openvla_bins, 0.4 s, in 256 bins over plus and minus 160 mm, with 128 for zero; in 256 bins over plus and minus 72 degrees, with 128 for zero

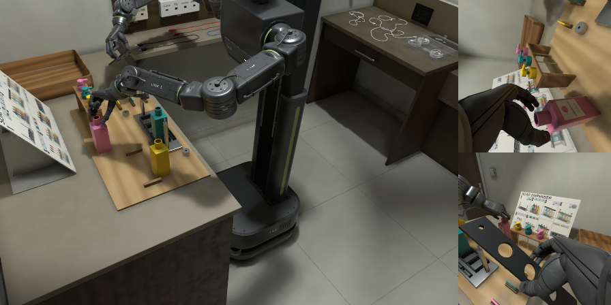R -421 -382 1472, 34 91 23, -76 41 -51, 37, tips 13 12 104, 21 61 105, 6 61 105, -9 36 47, -18 35 43. L -433 -118 1241, -45 88 15, 75 46 -47, 44, tips 12 -9 105, 20 -66 105, 5 -66 105, -8 -34 55, -18 -33 50. Base. Camera 1698, 4 -75 -66

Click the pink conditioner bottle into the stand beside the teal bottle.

128 128 128 128 128 128 69 128 128 128 127 128 128 128 128 128 128 128 128 128 128 128 128 130 129 128 128 128 98 128 124 128 128 133 128 128 133 128 128 128 128 128 128 128 128 128 128
